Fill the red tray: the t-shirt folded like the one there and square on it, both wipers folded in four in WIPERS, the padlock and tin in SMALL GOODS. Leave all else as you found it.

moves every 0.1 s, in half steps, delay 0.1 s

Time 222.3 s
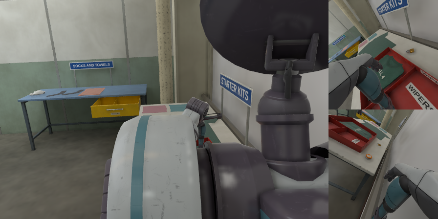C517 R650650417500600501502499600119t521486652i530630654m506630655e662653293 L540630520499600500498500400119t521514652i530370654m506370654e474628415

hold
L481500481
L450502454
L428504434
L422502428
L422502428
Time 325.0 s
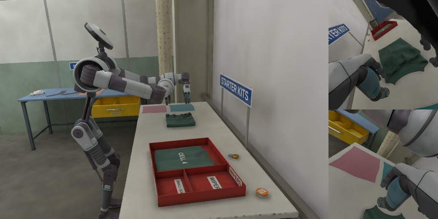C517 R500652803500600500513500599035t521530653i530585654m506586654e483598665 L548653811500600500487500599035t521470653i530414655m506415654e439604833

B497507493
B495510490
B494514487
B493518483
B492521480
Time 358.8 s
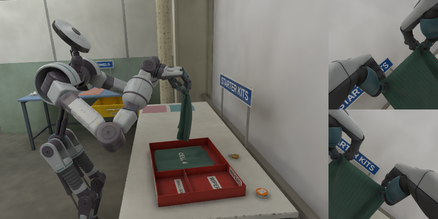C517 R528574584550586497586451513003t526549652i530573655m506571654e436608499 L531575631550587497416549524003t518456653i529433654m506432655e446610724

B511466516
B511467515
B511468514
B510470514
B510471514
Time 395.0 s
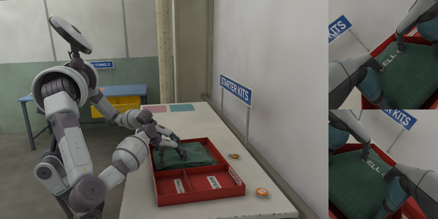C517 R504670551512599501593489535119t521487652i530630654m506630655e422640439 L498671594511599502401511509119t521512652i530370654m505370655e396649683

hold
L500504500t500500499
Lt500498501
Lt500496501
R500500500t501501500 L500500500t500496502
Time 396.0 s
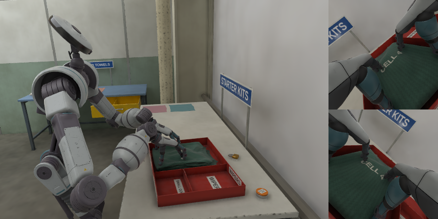C517 R504666551512599501593488535119t522488652i530630654m506630655e423640439 L498668594512599502401512509119t522513652i530370654m505370655e397648683

R500466500t499498500 L500464500t500501500
R500464500 L500466502
R500468500 L500468500
R500474500 L500474500
R500482500 L500482500
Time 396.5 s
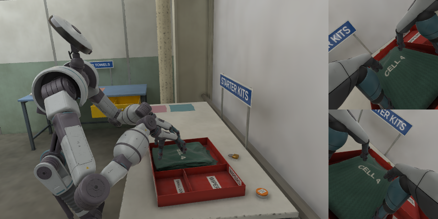C517 R504657551512599501593488535119t521486652i530630654m506630655e427638439 L498659594512599502401512509119t522514652i530370654m505370655e401646684

hold
hold
hold
hold
R506500503t500506501i500499500m500499500 L506500501t500495502i500501501
R514500504t500510502i500496501m500496500 L514500502t500491502i500504501m501504500
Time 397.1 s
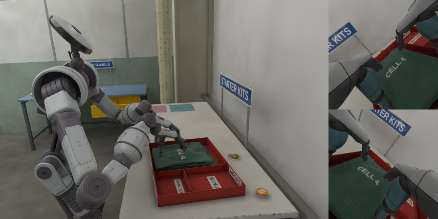C517 R504655551512599501593488535119t521486652i530630654m506630655e428637439 L498656594512599502401512509119t522514652i530370654m505370655e403646684

R524502505500500502500t500512501i500493501m500492500 L524502505t500489501i500507501m501507500
R532502506t500512501i500491501m500490500e521494509 L530502506500500502500t500489501i500509501m500510500
R535502506500500502500t500511500i500489500m500489500 L533500506t500491500i500510500m500511500
R533500506502500502500t500511500i500490500m500489500 L533500508500500502500i500510500m500511500
R532502506t500511500i500490500m500489500 L531502508500498502500i500510500m500511500
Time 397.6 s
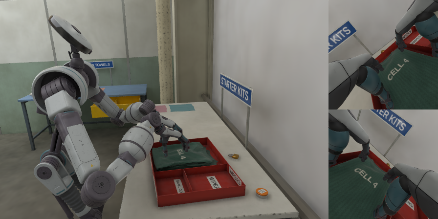C517 R511655552511599501593489535097t522502654i530618655m506619654e432637442 L505656595511599502401511509099t522500655i530382655m506380655e406645682

R533498506500500502500t500511500i500490500m500489500 L531500508500498502500t499500498i500510500m500511500
R533500506t500511500i500489500m500489500 L533500506t499496499i500511500m500511500
R533502506500500502500t500509500i500489500m500489500 L533502508500500502500t500492500i500510500m500512500e520492498
R533502506t500508500i500489500m500489500 L532502506t500490500i500510500m500512500e520492498
R533500506500500502500t500508500i500489500m500488500 L533500506498498502500t500489500i500511500m500512500e521492497
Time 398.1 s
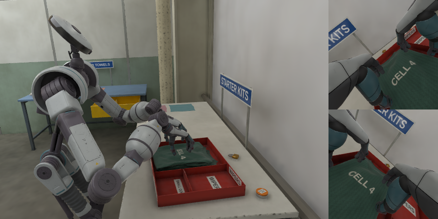C517 R520655554509600501593492535064t521518653i530602655m506602655e437637446 L513657597509600502401509508075t521494653i530398655m506398655e411644681

R532500506t500500499i500498500m500499500 L532502506t500489500i500505500m500505500
R533502506500500502500t501510498i500493499m500497499 L531502508500498502500t500490500i500505500m500504500
R533504506500498502500t500499500i500497500m500498500 L531502508t500496500i500501500m500501500
R533502506500498502500i500498500m500499500 L533502506500500502500t500496499i500507499m500504499
R534502504500500502500t500508499i500493499m500496499 L533504508500498504500t500500499i500502500m500501500
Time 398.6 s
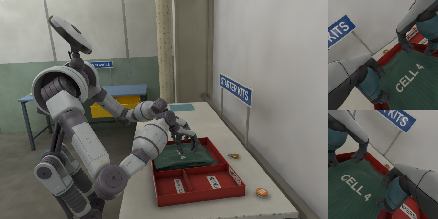C517 R528655555507600501593494536044t522527652i530591654m506593654e443636451 L522657599507600501400507507051t521479653i530408655m506409655e416642679

R533504506500500502500t499500500i500499500m500499500 L533504506t500497500
R533504506500500502500t500504500i500497500m500498500 L532504506500498502500t500496500i500502500m500501500
R532504506500500504500t500496501i500503501 L532506506500498504500t501486499i500508499m500504499
R532506506500500504500i500502500 L531506508t500499500i500499500m500499500
R532510506500500504500 L532510506500498504500t500501500m500498500
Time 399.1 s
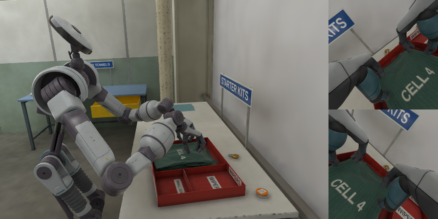C517 R537656557504600500593497536041t521528653i530588655m506590654e448635456 L530658601503600501400503505041t522473653i530413654m506411654e422641676

R526518505 L524520505
R518526502e503500504 L516526502
R510530501 L508532503
R508530501 L506530501
R504534500 L506532501
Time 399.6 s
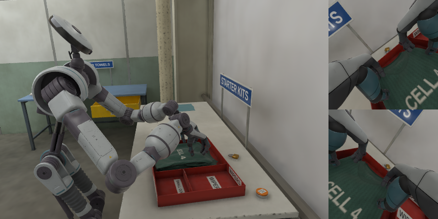C517 R543661558501600500593499536044t522526653i530590655m506590654e451635459 L536664602501600501400501504044t521474653i530410655m506409654e424641674

R504534500 L506532501
R502528500 L504526500
R502518500 L500518500
L500510500
R500504500
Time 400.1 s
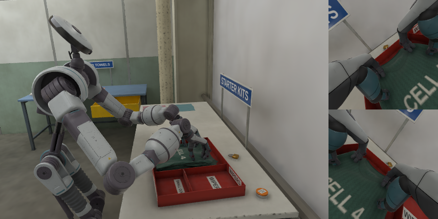C517 R544669558502600500593498536044t522526653i530590654m506590654e449637460 L537671602501600501400501504044t521474653i530410655m506409654e422643673

hold
Lt500500501
hold
Ri500501500
L500502500
R500504500 L500506500
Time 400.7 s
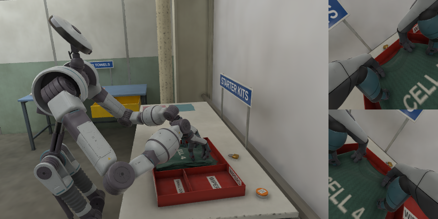C517 R544669558502600500593498536044t522526653i530590654m506590654e448637460 L537671602501600501400501504044t521474654i530410655m506409654e422643673

R500506500 L500508500
R500506500
hold
Li501500500m499500501
Rt499499500
Lt500500499
R502504500i499500501 L500506500e499496506
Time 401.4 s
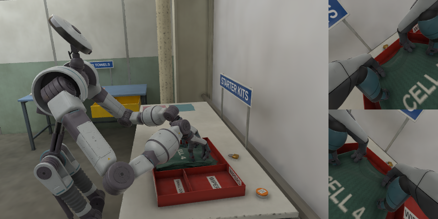C517 R544670558502600500593498536044t521526653i530590654m506590654e448638460 L537672602502600501400502504044t521474654i530410655m505410655e422643673

L500508500i500500499
R502504500
Ri500501500 Lm501500500
Rt500499500
Rm500501501
Lt500501501i499498501m500501500
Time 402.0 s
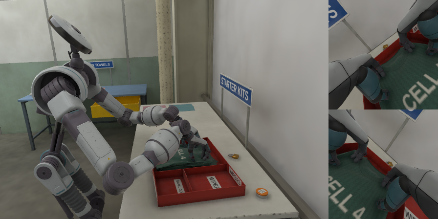C517 R544670558502600500593498536045t521525653i529590655m506590655e448638460 L537672602502600501400502504045t521474653i530409654m506410655e422643674

Lt501497500i499500500m500502499
Ri500501499 Lt501494499i500503500m500503499
Lt501492499i500505500m500504499
Rt501500500 Lt501494500i500503500m500503500
Ri501501500 Lt500497500
Lt500499500m500502500
hold
Ri500501501 Lt500501500
hold
Li500499500
hold
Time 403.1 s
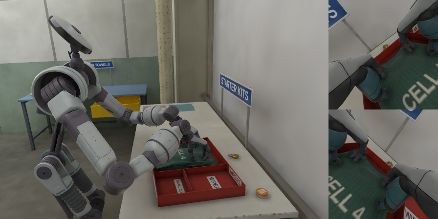C517 R544670558502600500593498536045t522526653i530590655m506590655e448638460 L537672602502600501400502505037t522470653i530412654m506414654e422643674

Lt500501500
Rm500500499
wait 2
Rt500501500i499499500
Rt500502500i500498500 Lt500497500i500502500
Rt501511498i500493499m500498500 Lt500494500i500504500m500502500
R500504500t501519496i500488497m500495499
Rt502524494i500484496m500492498 Lt500494499i500504500m500503500
Rt502522494i500485496m500492498 Lt501489498i500507499m500505499
Rt501515496i500489498m500493499 Lt501487497i500508498m500506499
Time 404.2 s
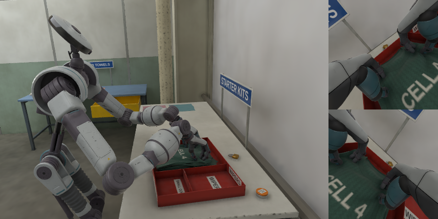C517 R544671558502600500593498536015t523545649i530577652m506584652e448638460 L537672602502600501400502505031t521467653i530415654m506415654e422643674

Rm500494500 Lt502481495i500512497m500508498
Rt500505499i499494499m500495500 Lt501484495i500511497m500507498
Rm500495500 Lt501485495i500511497m500507498
Ri500493499 Lt501489497i500508498m500506499
Rt500504500m500497500 Lt501490497i500508498m500505499
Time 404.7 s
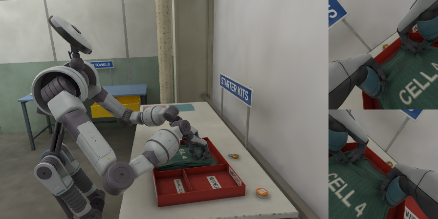C517 R544671558502600500593498536002t523552648i529572652m506576652e448638460 L537672602502600501400502505001t523448648i530428651m506425652e422643674

Rt500506499i500493498m500497500 Lt501490497i500509498m500505500
Rt501510497i499490497m500495499 Lt501488496i500511497m500505499
R500504500t501512496i499489496m500495499
Rt502514495i500487495m500494498 L500504500t501486495i499513496m500505499
Ri500486495
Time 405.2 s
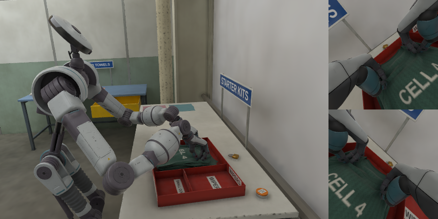C517 R544671558502600500593498536000t522552649i529571653m506573653e448638460 L537672602502600501400502504000t523447649i530428653m506431651e422643674

Rt502515494i500485495m501494498 Lt501486494m501504499
Lt501485494i500515495m501504499
Rt501516494 Lt501484494
Ri499485494m500494498 Lm500504499
Ri499484494 Li499515495m500504499
Rt501517493m500493498 Lt501483493
Li499516494m500505498
Rt501518493 Lt501482493i499516494
Ri499483494
hold
Rt502519492m500493497 Lt501481492i500517494m500505498
Ri500482493
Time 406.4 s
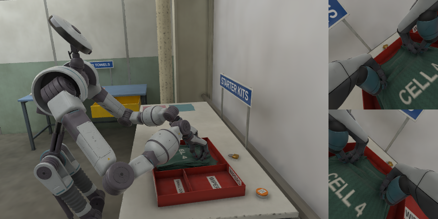C517 R544671558502600500593498536000t523552651i529571654m506570653e448638460 L537672602502600501400502504000t523447651i530428654m506434652e422643674

hold
Rt502520492 Lm501505498
R502496500 L500498500i498517493
R500490500m501493497 L500492500
R500486500 L500488500
R500484500 L500486500
R502484500 L500484500
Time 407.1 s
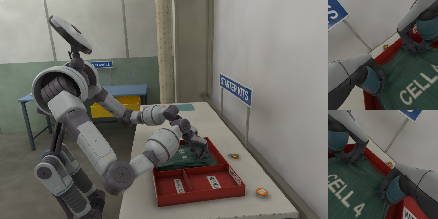C517 R544669558502600500593498536000t523552651i530571655m506569653e448637460 L537670602501600501400501504000t522447651i529429654m506434652e422643674

R500486500 L500484500
R500492500
Rt501521492
hold
hold
Ri499480492m500494498
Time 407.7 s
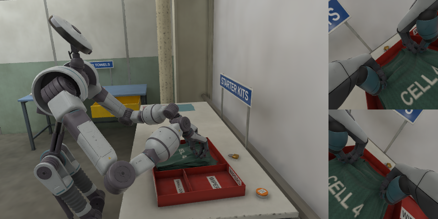C517 R544666558502600500593498536000t523553651i530571655m506568653e449636460 L537668602502600501400501504000t522447651i529429654m506434652e423642674

Rt501521491
hold
Rm500494497
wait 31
R504500500 L504500502
R508500501 L508500503
R510500501 L510498501
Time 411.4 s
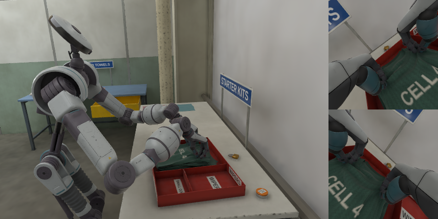C517 R544666558502600500593498536000t522552651i528571655m505568653e449636460 L537668602501600501400501504000t522447651i529429654m506434652e423642674

R508500501 L510500501
R508500501 L508500501
R508502501 L506502501
R504506500 L504506500
R502510500 L502510500
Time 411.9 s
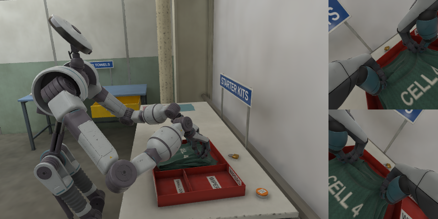C517 R547666558502600500593498536000t522552651i528571655m505568653e450636461 L539668603501600501400501504000t522447651i529429654m506434652e424641673

R500514500 L500514500
R500512500 L502512500t502481492
R502508500t501514495i501485495m501497499 L504508500t501488495i500512495m500502499
R506502501t500502499i502493497m501501500 L506502501t500499500i500505499m500497501
R508502503t499490502i502503500m500507502 L506500499t499512502i501496500m500490502
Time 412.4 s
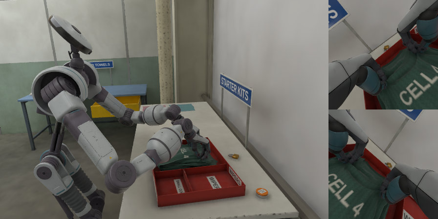C517 R547669559502600500593498536000t523552652i529571655m506568653e450637461 L540671603501600501400501504000t522447651i529429654m506434652e424642673

R506502503t498492502i501500500m500504502 L506500499t499510503i500499501m500493502
R506500503t498488502i500505501m500506502 L506502499t499514502i500494500m500492501
R506498503t499495500i500502500m500501500 L506502501t500506501i500498500m500498500
R506500503t500495500i500505500m500504500 L506500501t500505500i500495500m500495500
R506500503t501501500i500501500m500500499 L508500501t500501500i500499500m500498500
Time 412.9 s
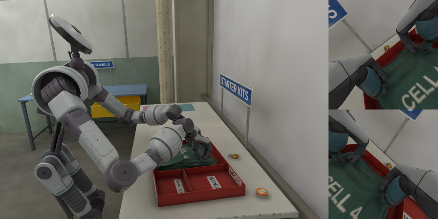C517 R549669559502600500593498536013t521541653i530574655m506574655e451637463 L541671603501600501400501504016t521461653i530425654m506425654e425642672

R506500503t501498500i500503500m500504500 L508500499t500503500i500496500m500495500
R508500503t500499500i500501500m500502500 L506500499t500501500i500498500m500498500
R508500503t500495500i500505500m500505500 L506500499t500505500i500495500m500495500
R506500503t500493500i500507500m500507500 L508500501t500509500i500493500m500493500
R506500503t500490500i500510500m500510500 L508500501t500513500i500490500m500490500
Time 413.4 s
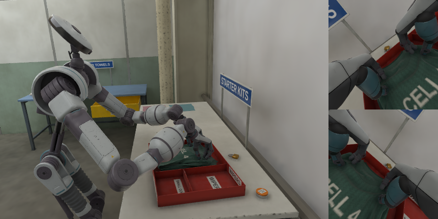C517 R551669560502600500593498536021t521537653i530578655m506578654e452637464 L543671602501600501400501505025t521465653i530420654m506419654e426641671

R506500503t500490500i500511500m500511500 L506500501t500510500i500491500m500492500
R506500503 L506500499t500504500
R506500503t500496500 L506498499
hold
hold
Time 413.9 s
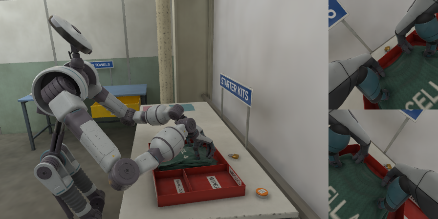C517 R552669561502600500593498536044t521527653i530590655m506590654e453636465 L545670602501600501400501504045t521475653i530410654m506410654e427641670

R500500498
hold
hold
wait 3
R500484500 L500484500
R500464500e513484494 L500464500
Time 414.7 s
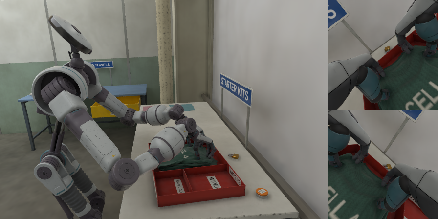C517 R552669560502600500593498536044t521526653i530590655m506590654e453636465 L545670602501600501400501504044t521475653i530410654m506410654e427641670

R500440500 L500438500
R498430498 L498426504e523476513
R490428487500504502500 L486426516500498500500e511476524
R478438469500508502500t500502500i500498500m500499500 L470438533500496502500t500498500i500501500m500501500
R466454451500508502500t500504500 L454454545500496502500t500497500i500501500m499500500
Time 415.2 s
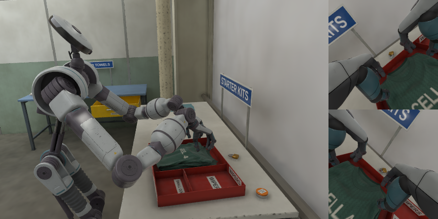C517 R551653558502600500594499534044t521526653i530590655m506591654e457631463 L543654605502600500400502503044t521475653i530410654m506410654e431636673

R459470440500508502500t501508499i500496499 L447466554500496502500t501492499i500503500m500501500
R456480436500506502500t501500500i500499500m500498500 L443478557t500499500i500502500
R456484434500506500500t500498500 L442484557500498502500t500496499i500502500m500501500
R456488434m500499500 L442488559500498502500t499503500i500500501
R454492434500504502500 L442490561500498502500
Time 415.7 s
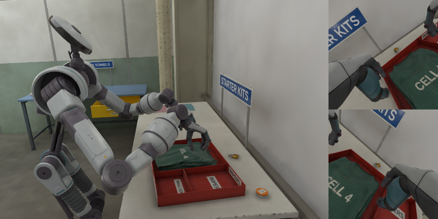C517 R540645542502600500596498528039t522529653i530588655m506588654e449629449 L529646619501600500400501501037t522469653i530412654m506411654e420634686

R454492434500504502500e456478434 L440492561500498502500t500503501e438480559
R454494434500504502500 L440492561
R456494432500504502500 L442494559500498502500i500500499
R456496434500504502500 L442496559
R456496434500504502500 L442498559500498502500
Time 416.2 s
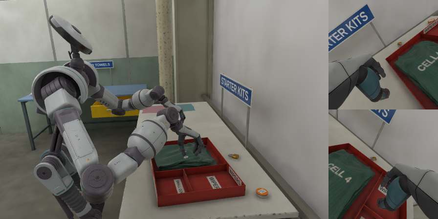C517 R527644525501600500597499525040t521528653i530588655m506588654e436624432 L513644635501600500400501499040t521472653i530412655m506412654e403630701

R454498434 L440498561
R454498434498502502500 L440498561502498502500
R454498434498504502500 L440498561
R454498432500504502500 L442500559500498502500
R456500434e437424436 L444500560
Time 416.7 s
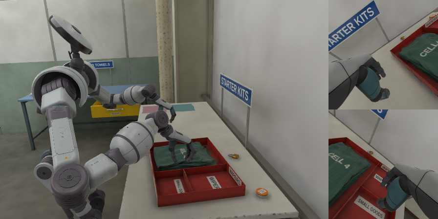C517 R515643507500600500598500522040t521528653i530588655m506588654e420613415 L497643651501600500400501498040t521472654i530412654m506412654e382620715

R464498447500502500500e450428447 L454500549
R474500463 L466500534
R488502480 L484502518
hold
hold
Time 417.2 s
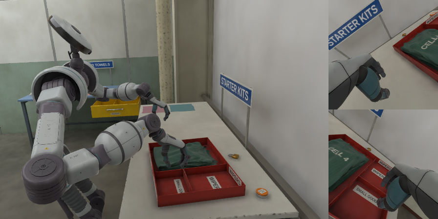C517 R508643497501600500598499521040t521528653i530588655m506588654e408598403 L488643660500600500400500497040t521472654i530412654m506412654e367607724

hold
hold
hold
B500502500
L500500500 B500503500
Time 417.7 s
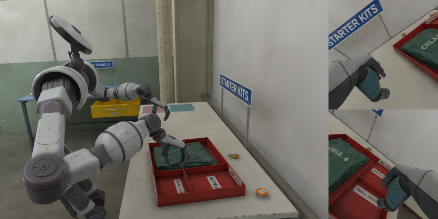C517 R508643497500600500598500521040t521528653i530588655m506588654e408598403 L488643660500600500400500497040t521472654i530412654m506412654e367607724

B500505500
B500506500
B500507499
B500508499
B501510500
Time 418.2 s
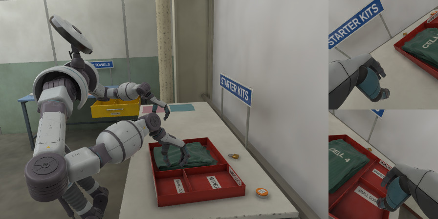C517 R508643500500600500598500521040t521528653i530588655m506588654e407598405 L488643663500600500400500497040t521472654i530412654m506412654e367607726

B501511500
B500512499
B500514499
B500515499
B501516500
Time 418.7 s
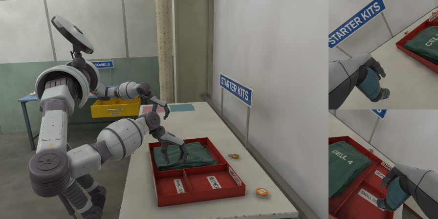C517 R507643506500600500598500521040t521528653i530588655m506588654e407598411 L487643669500600500400500498040t521472654i530412654m506412654e367607732

B501517499
B501519499
B500520499
B500521499
B500522499
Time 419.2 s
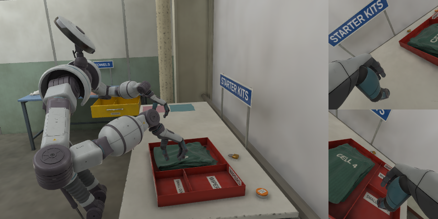C517 R506643515500600500598500520040t521528653i530588655m506588654e405598421 L487643679500600500400500498040t521472654i530412654m506412654e367607742

B501523499
B501524499
B501526499
B501527499
B501527499
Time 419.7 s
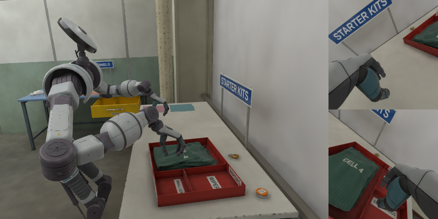C517 R505643526500600500598500520040t521528653i530588655m506588654e404598433 L486643689500600500400500498040t521472654i530412654m506412654e366607754

B501528499
B501530499
B501531498
B501531498
B501532498
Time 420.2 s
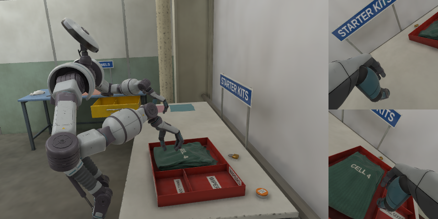C517 R503643542500600500598500519040t521528653i530588655m506588654e402598448 L486643706500600500400500499040t521472654i530412654m506412654e366607769

B501533499
B501534499
B501535499
B501535498
B501536498
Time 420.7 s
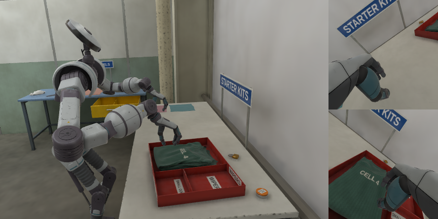C517 R501643559500600500598500519040t521528653i530588655m506588654e400598465 L485643723500600500400500499040t521472654i530412654m506412654e365607787

B501537498
B501538498
B501538498
B501538499
B501539499
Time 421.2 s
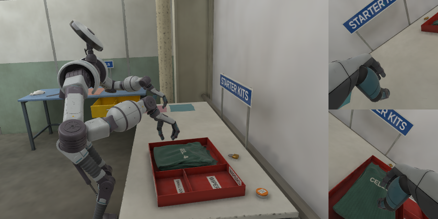C517 R499643578500600500598500518040t521528653i530588655m506588654e397598485 L484643742500600500400500500040t521472654i530412654m506412654e365607807

B501540498
B501540498
B501541498
B501541498
B501541498
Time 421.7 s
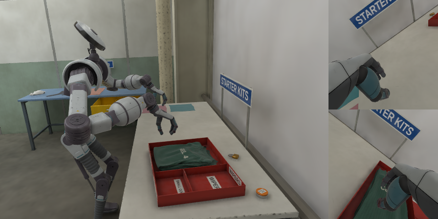C517 R498643596500600500598500518040t521528653i530588655m506588654e395598506 L483643760500600500400500500040t521472654i530412654m506412654e364607828

B501542498
B502542498
B502542498
B501542498
B501543498
